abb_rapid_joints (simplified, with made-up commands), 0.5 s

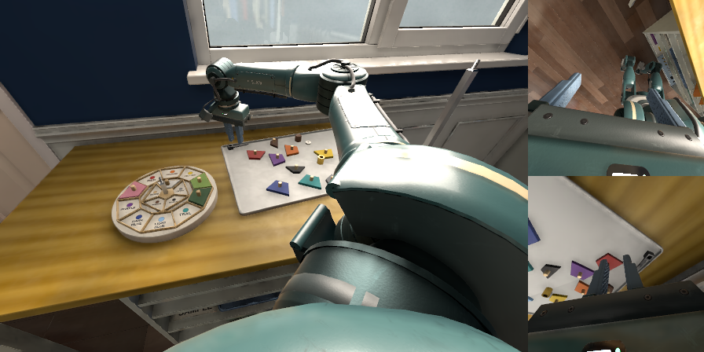R joints 103 60 -105 73 -93 88 -90, 524 -482 107, 4 -17 -99, 98 21 0, 25. L joints 12 139 24 100 -32 108 -154, 276 312 423, 0 0 -100, 0 -100 0, 110. Torso joints 373. Base. Head -52 40. Camera 81 -67 446, 47 -60 -64, -79 -61 0
T_ROB_R: MoveAbsJ [102.9,60.1,-104.9,72.5,-92.7,88.2,-90.2], v10, fine, tool0;
T_ROB_R: g_MoveTo 24.8;
T_ROB_L: MoveAbsJ [11.6,139.5,23.9,99.9,-31.7,107.8,-154.2], v10, fine, tool0;
T_ROB_L: g_MoveTo 110.0;
Set_torso [373.5];
Set_base [0.0,0.0,0.0];
Set_head [-52.1,40.0];

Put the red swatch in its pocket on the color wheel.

T_ROB_R: MoveAbsJ [101.3,63.8,-107.3,66.2,-94.6,85.1,-91.3], v200, fine, tool0;
T_ROB_L: MoveAbsJ [11.6,139.4,23.8,100.0,-31.8,107.8,-154.2], v10, fine, tool0;
Set_base [-0.1,-0.1,0.0];
